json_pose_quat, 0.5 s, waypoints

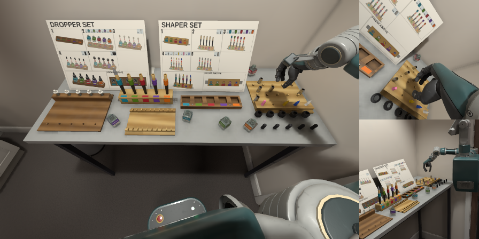R 434 -520 151, -4 -16 -99, 98 -21 -1, 23, tips 15 28 125, 24 66 126, 6 66 125, -10 40 66, -21 39 60. Base. Camera 120 -23 533, 54 -14 -83, -25 -97 0
{"arm": {"position": [0.434, -0.520, 0.151], "rotation": [0.049, 0.776, 0.625, -0.066], "gripper": 0.023, "thumb": [0.015, 0.028, 0.125], "index": [0.024, 0.066, 0.126], "middle": [0.006, 0.066, 0.125], "ring": [-0.010, 0.040, 0.066], "little": [-0.021, 0.039, 0.060]}, "base": [0.000, 0.000, 0.000]}

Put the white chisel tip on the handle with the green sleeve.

{"arm": {"position": [0.378, -0.691, 0.071], "rotation": [0.059, 0.766, 0.635, -0.085], "ring": [-0.010, 0.040, 0.065]}}
